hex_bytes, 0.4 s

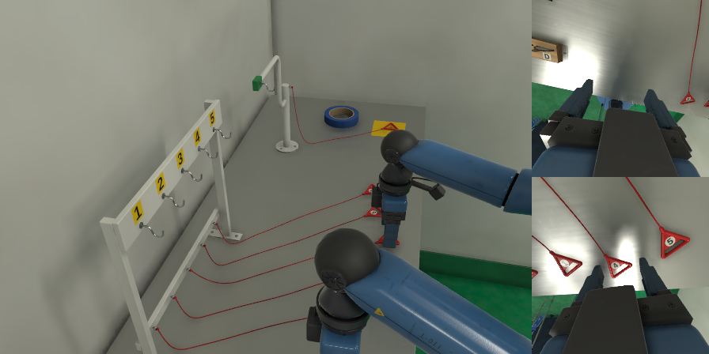R 243 738 815, 0 100 0, 17 0 99, 66. L 74 628 400, 0 100 0, 22 0 98, 94. Camera 1610, -3 57 82, 100 5 0

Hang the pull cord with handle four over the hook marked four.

7FF80886C8008008004C4800800800800800800000
